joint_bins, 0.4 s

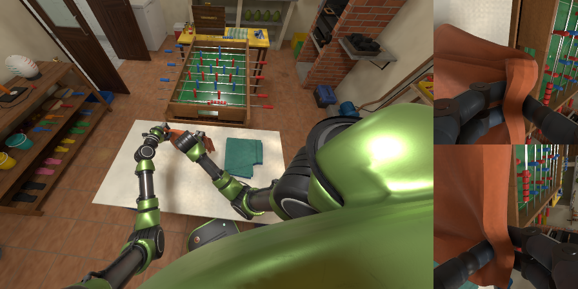R joints -24 6 113 -21 -109 51, 576 -174 301, 68 -53 -50, 43 -25 87, 3, tips 0 -17 142, 12 4 146, -12 3 147. L joints -13 10 94 53 -29 132, 693 -11 292, 56 -44 -70, 60 -38 71, 4, tips 0 18 145, 12 -4 146, -12 -3 145. Torso joints 776. Base. Head -26 57. Camera 113 -46 968, 48 -23 -85, -44 -90 0

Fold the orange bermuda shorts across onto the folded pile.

128 128 127 128 128 128 0 128 128 128 128 128 128 128 128 128 128 128 128 129 128 127 0 128 128 128 128 128 128 128 128 128 128 133 135 117 128 128
